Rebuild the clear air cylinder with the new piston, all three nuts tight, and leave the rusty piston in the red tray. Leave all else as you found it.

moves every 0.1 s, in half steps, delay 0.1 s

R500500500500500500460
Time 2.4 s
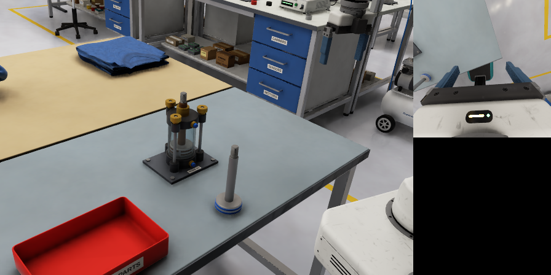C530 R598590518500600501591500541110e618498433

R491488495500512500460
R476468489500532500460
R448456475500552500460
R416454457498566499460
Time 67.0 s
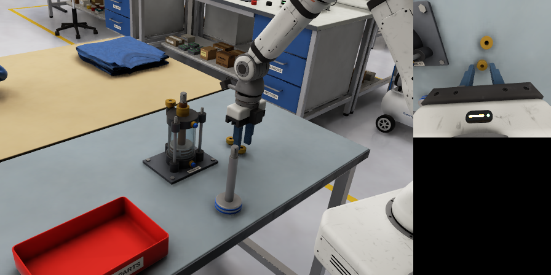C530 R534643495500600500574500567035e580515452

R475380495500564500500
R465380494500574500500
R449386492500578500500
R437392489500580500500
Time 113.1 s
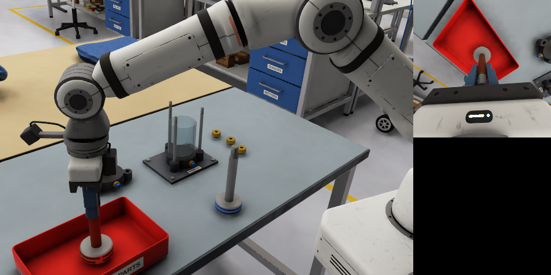C530 R457626392500600500489500599020e544535402

hold
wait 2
R500498500500500500516
hold
hold
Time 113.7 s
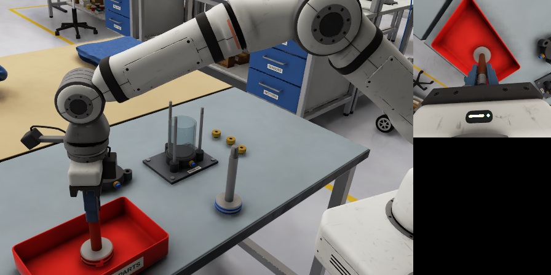C530 R457627392500600500489500599020e544535401

hold
hold
hold
R502496501
R502476501
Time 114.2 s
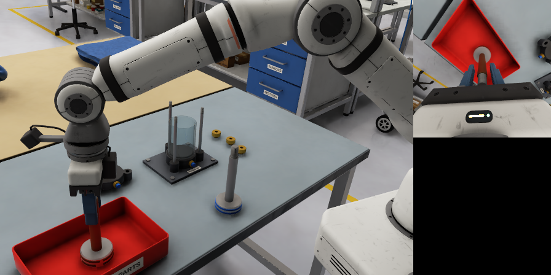C530 R457626392500600500489500599036e544535401

R500450500
R500420500
R500406500500500500506
R503412502500504500500
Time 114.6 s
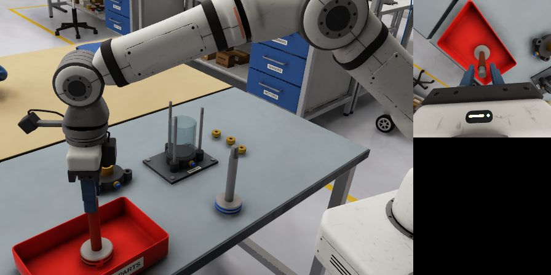C530 R457612392499600500489500599036e548531402

R510434506500508500500
R535452524500512500500
R561462542500512500500
R588470559500514500500
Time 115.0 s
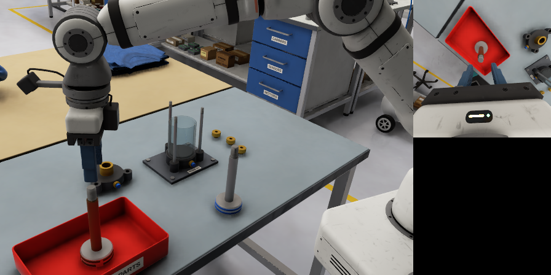C530 R462601395499600500495500600042e555522404

R600480566501514498500
R606488569499514497500
R606494569498512499500
R606500569500514500500
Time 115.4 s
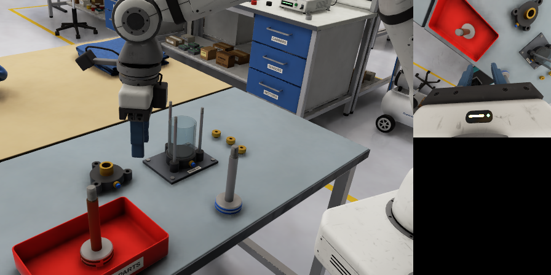C530 R482598409499600500505500600042e574509410

R606506569501514498500
R605510571501514498500
R605514571501512498500
R602522567501512498500
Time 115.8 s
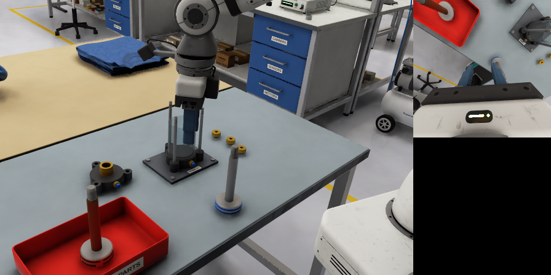C530 R504599423499600500515500599042e591501415

R594532561501514498500
R570538547501512498500
R543538529500508500500
R518524513
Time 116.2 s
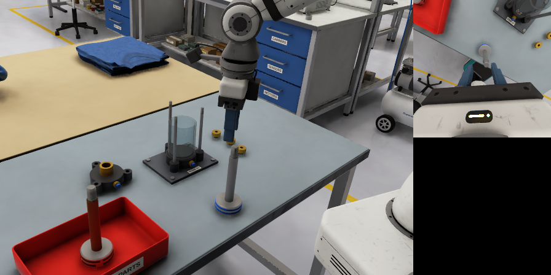C530 R522606434500600500523500597042e599499416

R505510503501502498500
R500500500
hold
hold
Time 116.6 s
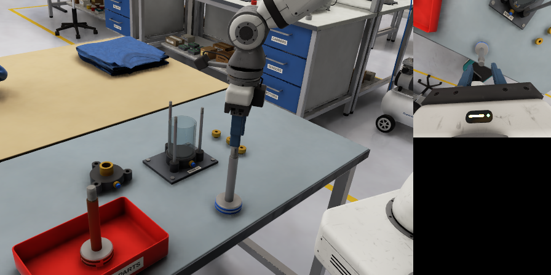C530 R523608435500600500524500597042e599499416

hold
R498514499
R497530498
R498550499
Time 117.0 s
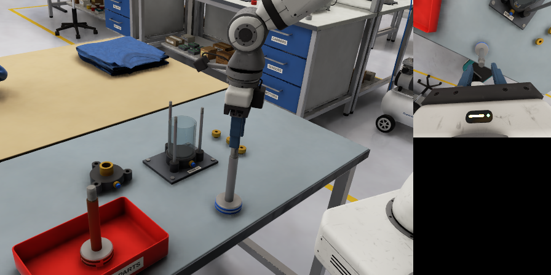C530 R523611435500600500524500597042e597499417

R500562500
R500562500
R500554500
R501540498
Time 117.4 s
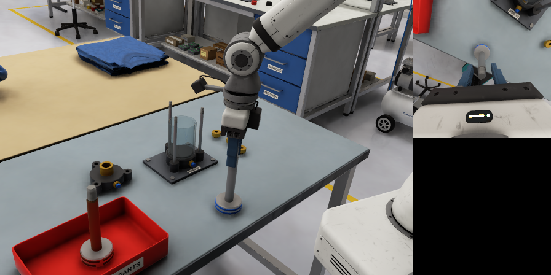C530 R522623435500600500524500597042e589502419

R501526498
R500514500
R500508500
hold
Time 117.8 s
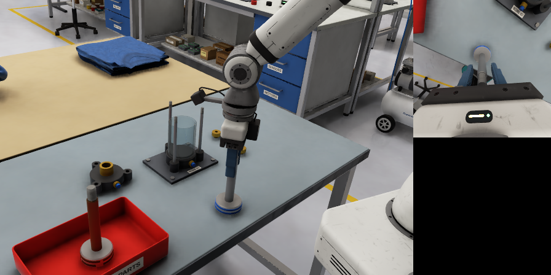C530 R522627435500600500524500597042e586503419

R500500500
R500500500500500500460
R500500500500500500460
R500500500500500500460
R500498500500500500466
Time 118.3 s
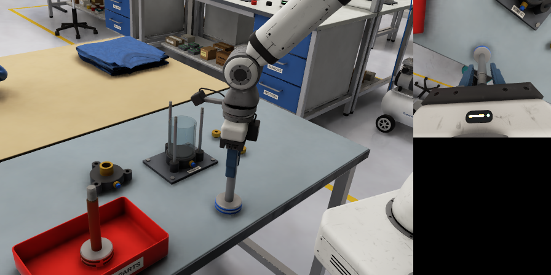C530 R522628435500600500524500597029e586503419

hold
hold
hold
hold
R500474500
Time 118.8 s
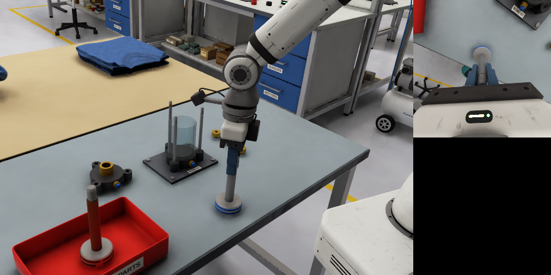C530 R522627435500600500524500597020e586503419

R498444503
R490408513501504503500
R482386527501508503500
R470380545499510502500
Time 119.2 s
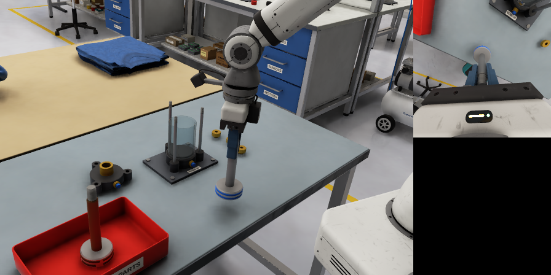C530 R520608439500600500528500596020e595500418

R460386558500510500500
R452398569502510501500
R446408575502510501500
R441420584501510503500
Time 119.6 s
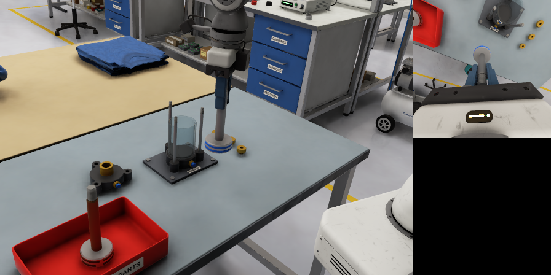C530 R512590451500600500534500594020e594501421

R437434591499510502500
R435458594500510500500
R439482592502510501500
R448518576502510501500
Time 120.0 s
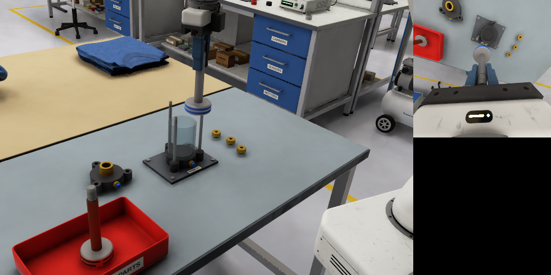C530 R499581470500600500540500592020e581507430

R462544554502510501500
R479558529500508500500
R490556513500506500500
R500534504
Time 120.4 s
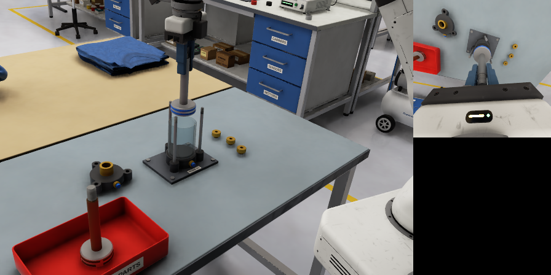C530 R493593478500600500546500589020e574513436

hold
R501496498
hold
hold
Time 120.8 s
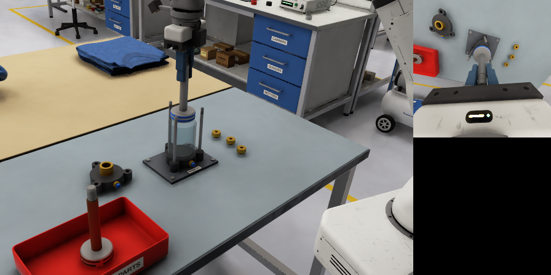C530 R493594478500600500546500589020e573513436

hold
hold
R501496498
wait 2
R501506498
R500516500
R500522500
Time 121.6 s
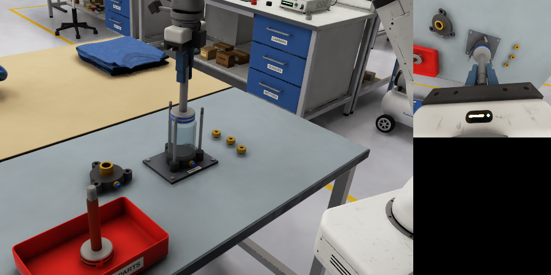C530 R493595478500600500546500589020e573513436

R500520500
R501512498
hold
hold
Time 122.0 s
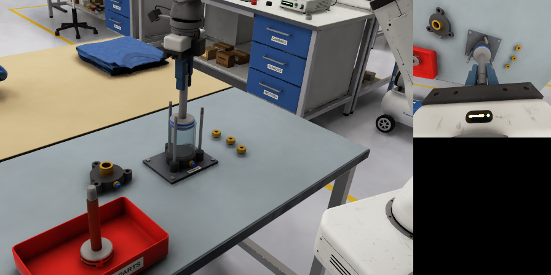C530 R493599478500600500546500589020e572514437

hold
R500516500
R500536500
R500554500
R501558498
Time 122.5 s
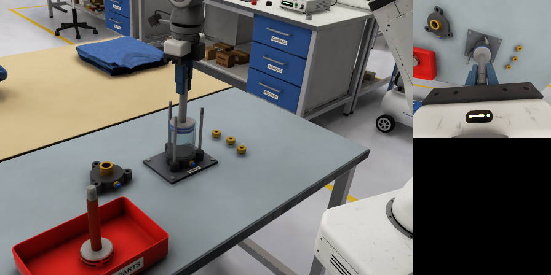C530 R493604478500600500546500589020e570515438

R503556499
R501548498
R500532500
R500518500
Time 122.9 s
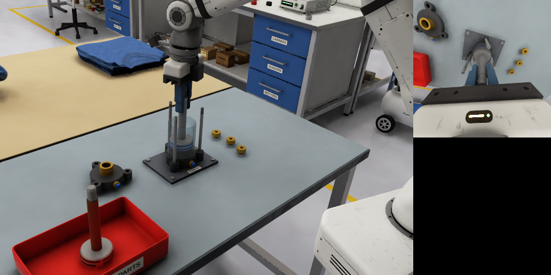C530 R493616478500600500546500589020e567518439

R503506499
R503500499
hold
hold
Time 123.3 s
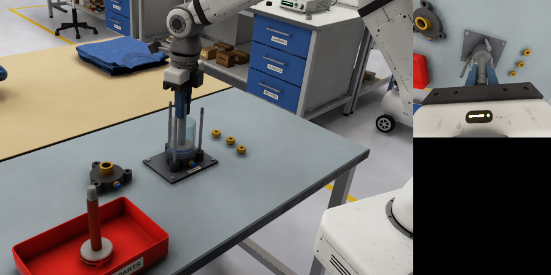C530 R493618478500600500546500589020e567518439

R500502500500502500517
hold
hold
hold
hold
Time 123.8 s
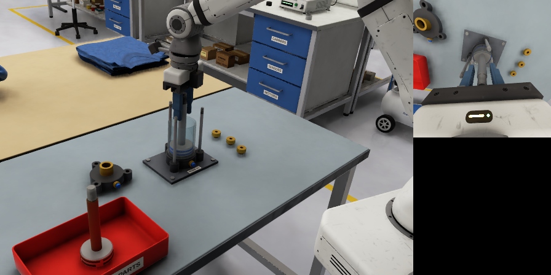C530 R493618478500600500547500588037e567518440

hold
R500486500
R501460498
R501428498
R500402500
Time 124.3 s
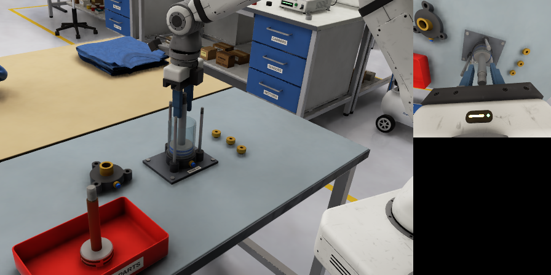C530 R493611478500600500547500588037e569516438

R498400499500500500510
R493420496
R474452485
R446482469
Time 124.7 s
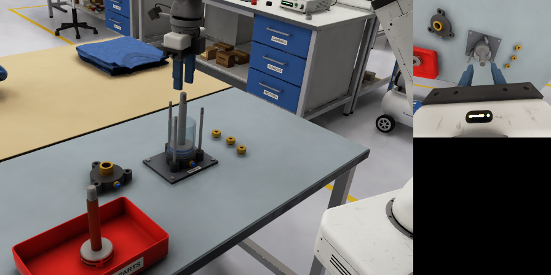C530 R492595477500600500547500588047e572514436

R422512455
R406538447
R401560444
R404574443
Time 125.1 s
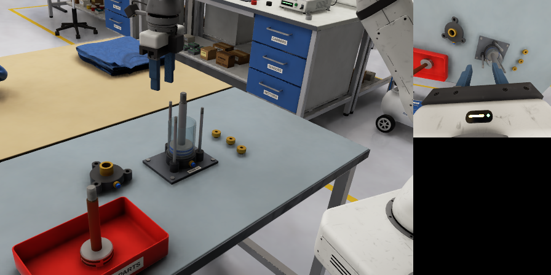C530 R476598468500600500547500588047e558523435

R411582447
R418590454
R429602459
R439610465
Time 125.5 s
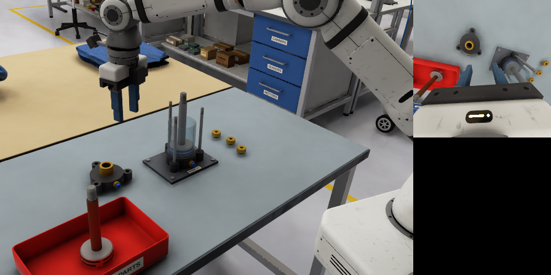C530 R458616458501600500547500588047e543540432

R457604475
R475586488
R490556497
R497524498
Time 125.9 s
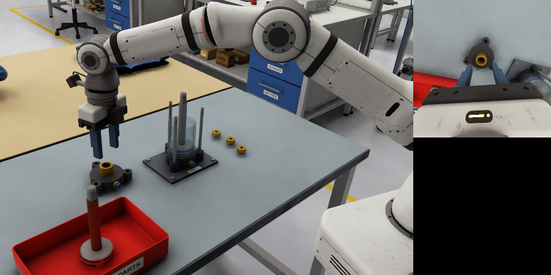C530 R450635453500600500547500588047e536551432

R501504498
hold
hold
R500518500
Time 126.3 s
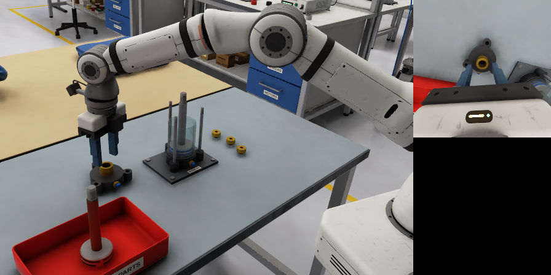C530 R450637453500600500547500588047e536551432

R500534500
R500540500
R500530500
R502520501
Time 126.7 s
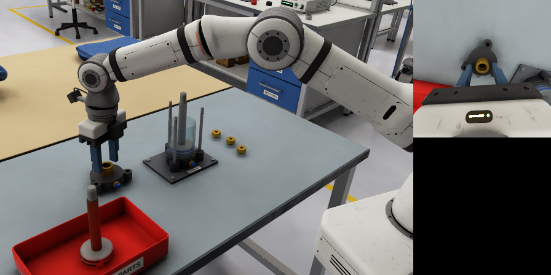C530 R450643453500600500547500588047e535554432

R502512501
R500506500
hold
hold
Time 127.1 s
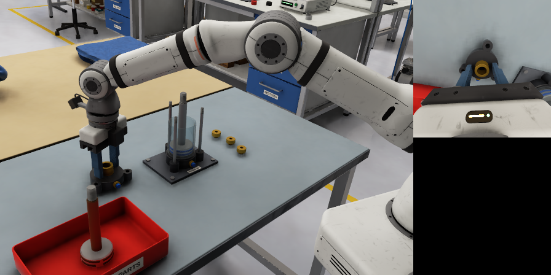C530 R450645453500600500547500588047e534555432

R500498500500498500460
R500498500500498500460
R500500500500500500460
R500500500500500500460
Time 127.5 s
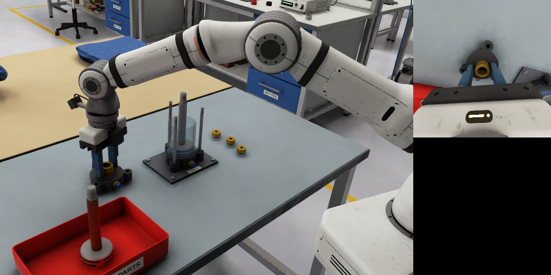C530 R450645453500600500546500589032e534555432

hold
hold
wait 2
R500474500
R502444501
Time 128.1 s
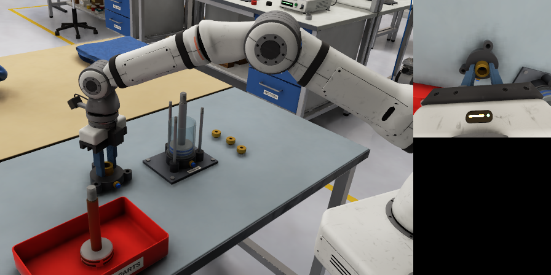C530 R449643453500600500546500589031e535554432

R505402503
R511374504
R519364511
R530366517
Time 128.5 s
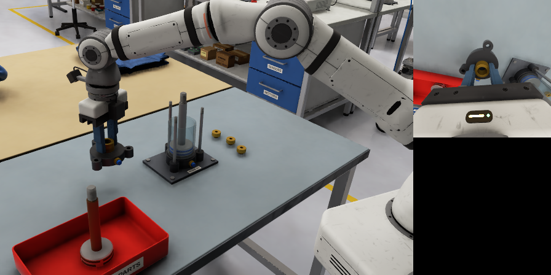C530 R452619455500600500546500589031e540544432

R543374525
R556380532
R570390540
R582404546
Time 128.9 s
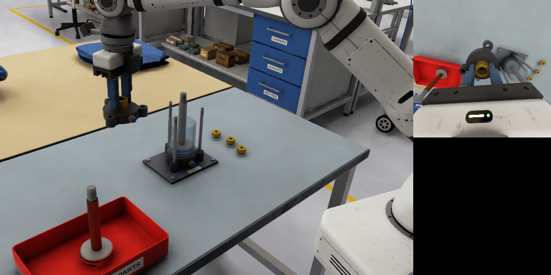C530 R462598460500600500546500589031e551530433

R594424553500502500500
R603442558
R604470559
R599496556
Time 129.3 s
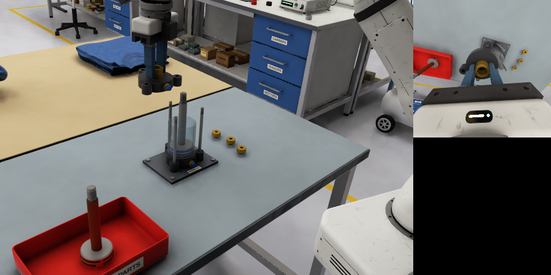C530 R483587472499600500546500589031e567516435

R573522542
R543530525
R517522507
R506506501
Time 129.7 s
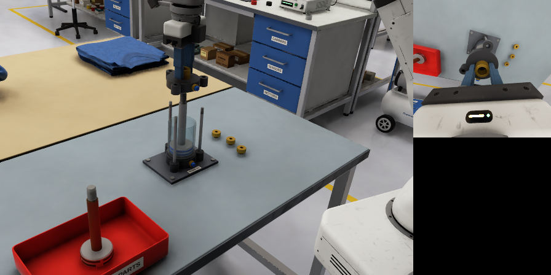C530 R493592478500600500547500589031e574513436

hold
R500496500
hold
hold
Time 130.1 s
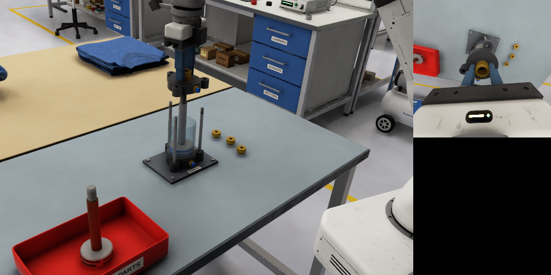C530 R493592478500600500547500589031e574513436

R500510500
R500526500
R500536500
R500536500
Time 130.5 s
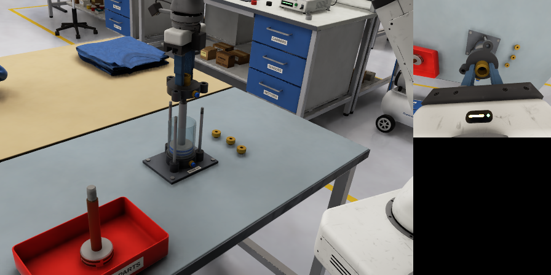C530 R493598478500600500547500589031e573513437

R500534500
R501536498
R501536498
R500532500
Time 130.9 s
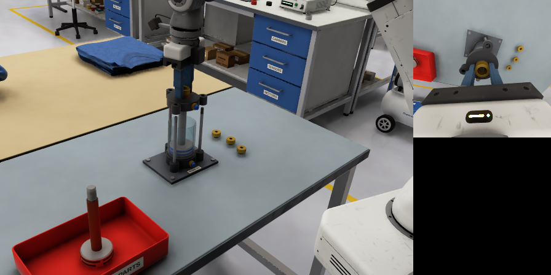C530 R493606478500600500547500589031e571515438

R500518500
hold
hold
R500508500
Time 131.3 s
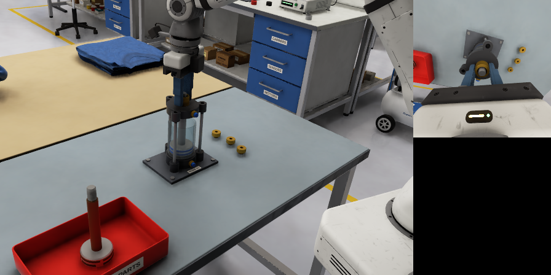C530 R493609478500600500547500588031e570516438

R500520500
R500526500
R500524500
R500518500
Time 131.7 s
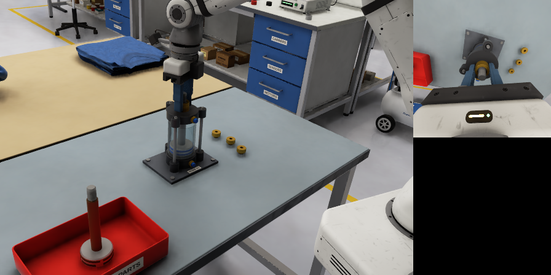C530 R493614478500600500547500588031e568517439

R500514500
hold
R500500500
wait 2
R500502500500498500515
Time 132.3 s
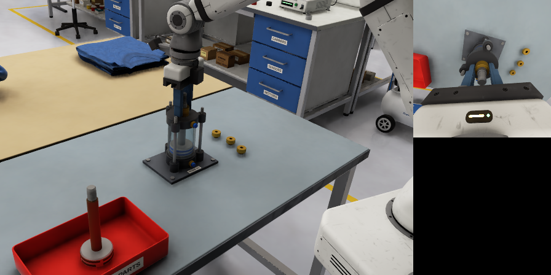C530 R493616478500600500547500588031e568517439

hold
hold
hold
hold
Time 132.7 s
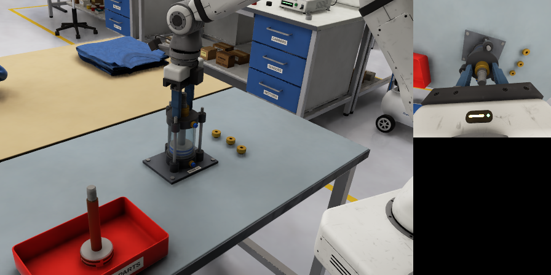C530 R493616478500600500546500589046e568518439

hold
R500486500500500500492
R500462500
R500434500
R500410500
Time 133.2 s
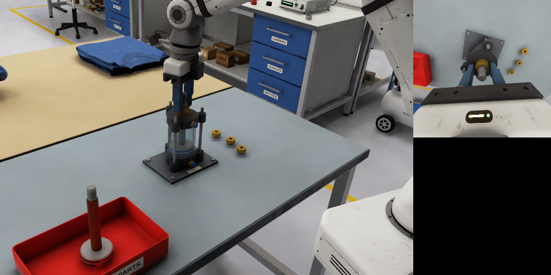C530 R493609478500600500546500589038e570516438

R507412504500504500500
R518432513500508500500
R540464532500512500500
R563494554500512500500
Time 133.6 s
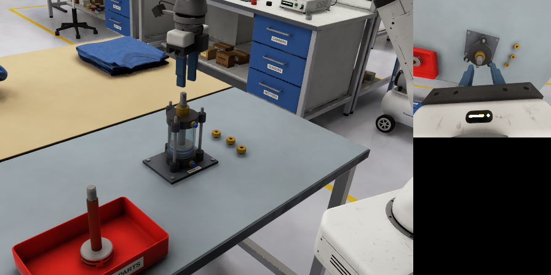C530 R497595481499600500550500586038e575512437

R581522567500512500500
R586548572500514500500
R581570567500514500500
R576586561501512498500
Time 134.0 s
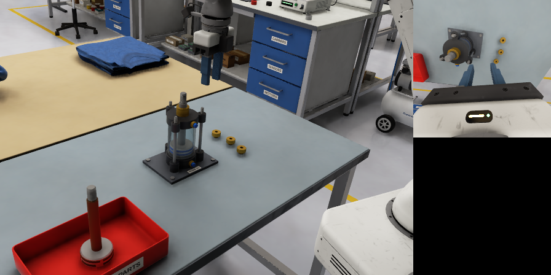C530 R513604495499600500558501581038e582510442

R564598553501512498500
R553610544500514500500
R540616534500514500500
R530622524501514498500
